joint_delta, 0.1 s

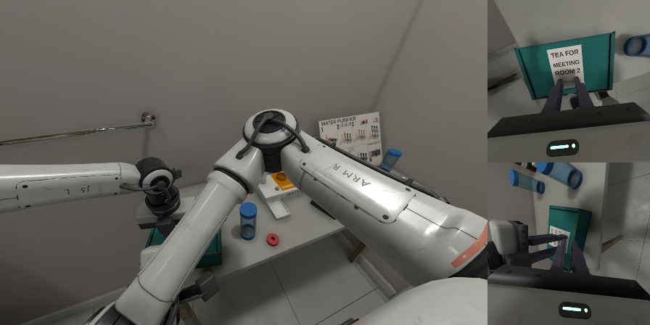R joints 97 -7 -109 115 -119 101 50, 389 20 131, 64 -18 -74, -72 21 -67, 14. L joints 104 11 -117 89 -75 67 56, 456 23 90, 0 0 -100, -28 -96 0, 30. Torso joints 394. Base. Camera 150 -37 560, 74 -34 -58, -42 -91 0

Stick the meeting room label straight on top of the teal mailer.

R500501499499500499499500 L496498498495500499496500 B500500500
